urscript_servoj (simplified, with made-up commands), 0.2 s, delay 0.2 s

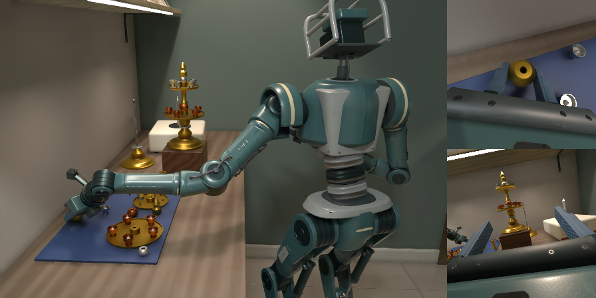R joints 2 24 -53 133 -16 -3 -148, 305 75 212, 46 80 38, 87 -50 1, 110. L joints -41 49 81 53 -98 59 -50, 104 862 34, 60 44 -67, 59 -81 0, 42. Torso joints 402. Base. Camera -1004 775 577, 90 -32 -31, -33 -94 0
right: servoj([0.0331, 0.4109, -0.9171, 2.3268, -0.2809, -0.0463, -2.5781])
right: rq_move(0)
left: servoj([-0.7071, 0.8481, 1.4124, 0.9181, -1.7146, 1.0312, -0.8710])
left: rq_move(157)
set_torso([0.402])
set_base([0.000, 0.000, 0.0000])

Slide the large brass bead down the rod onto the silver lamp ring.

right: servoj([0.0347, 0.4111, -0.9171, 2.3280, -0.2800, -0.0481, -2.5773])
left: servoj([-0.7208, 0.8797, 1.4055, 1.0602, -1.7309, 1.0974, -0.7602])
left: rq_move(178)
set_base([0.000, 0.000, -0.0002])
